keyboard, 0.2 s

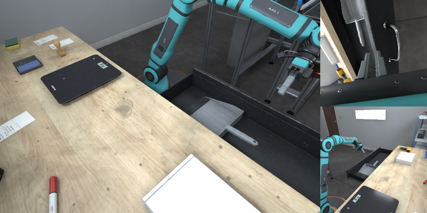R 455 502 558, -53 69 -48, 51 72 47, 10. Camera 1407, -3 71 70, 100 5 0

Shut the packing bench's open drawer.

> d19 f36 w9 k5 j6 x3
